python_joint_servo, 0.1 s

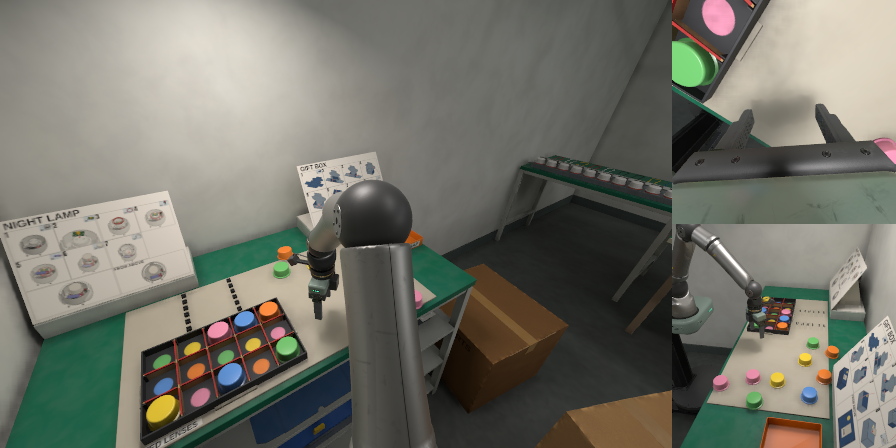R joints 26 30 9 105 -6 46 -58, 517 -161 85, 0 1 -100, 70 -71 0, 80. Torso joints 474. Base. Camera 9 103 708, 73 -45 -52, -52 -85 0
arm.servo_j([0.458, 0.525, 0.166, 1.830, -0.109, 0.798, -1.018])
arm.gripper.move(0.080)
torso.move(0.474)
base.move(0.000, 0.000, 0.000)

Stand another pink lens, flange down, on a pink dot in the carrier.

arm.servo_j([0.529, 0.577, 0.156, 1.738, -0.111, 0.836, -1.103])
